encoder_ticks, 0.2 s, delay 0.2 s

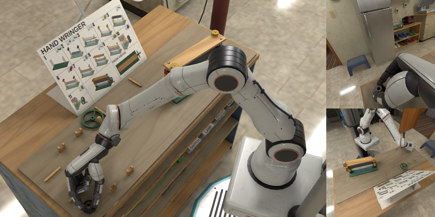R joints -11 32 104 66 56 -79, 602 343 41, -36 61 -71, 86 51 0, 5, tips 22 47 176, 22 86 178, 9 62 95, -14 58 84, -30 57 76. Torso joints 410. Camera 212 754 1172, 20 -59 -78, -94 -33 1
1919,2412,3228,2800,2680,1144,5,22,47,176,22,86,178,9,62,95,-14,58,84,-30,57,76,410

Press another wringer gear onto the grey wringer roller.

1918,2401,3228,2789,2682,1161,0,23,60,173,24,73,174,9,62,90,-15,59,80,-30,58,73,410
